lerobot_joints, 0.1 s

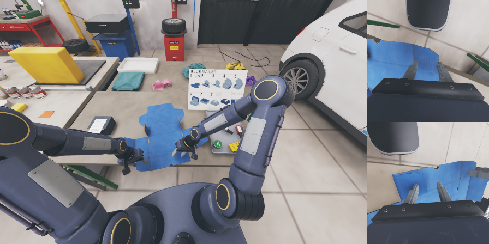R joints 15 40 23 127 -19 15 21, 347 -56 914, 0 49 -87, -1 87 49, 48. L joints -5 30 -6 128 -18 23 17, 345 162 914, 0 -18 -98, -1 98 -18, 52. Torso joints 580. Base. Camera 46 -16 1588, 61 -14 -78, -23 -97 0
{"right_j1.pos": 14.6, "right_j2.pos": 40.1, "right_j3.pos": 22.8, "right_j4.pos": 127.3, "right_j5.pos": -19.2, "right_j6.pos": 15.3, "right_j7.pos": 21.2, "right_grip.pos": 44, "left_j1.pos": -5.2, "left_j2.pos": 30.2, "left_j3.pos": -5.8, "left_j4.pos": 128.4, "left_j5.pos": -17.7, "left_j6.pos": 22.6, "left_j7.pos": 16.8, "left_grip.pos": 47, "t1.pos": 580.0, "forward.pos": 0.0, "left.pos": 0.0, "turn_left.pos": 0.0}

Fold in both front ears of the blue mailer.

{"right_j1.pos": 15.3, "right_j2.pos": 41.2, "right_j3.pos": 22.9, "right_j4.pos": 127.1, "right_j5.pos": -19.4, "right_j6.pos": 14.7, "right_j7.pos": 20.7, "right_grip.pos": 46, "left_j1.pos": 4.8, "left_j2.pos": 25.5, "left_j3.pos": 4.4, "left_j4.pos": 128.1, "left_j5.pos": -9.5, "left_j6.pos": 26.7, "left_j7.pos": 8.0, "left_grip.pos": 45, "t1.pos": 579.2, "forward.pos": 0.0, "left.pos": -0.1, "turn_left.pos": 0.0}
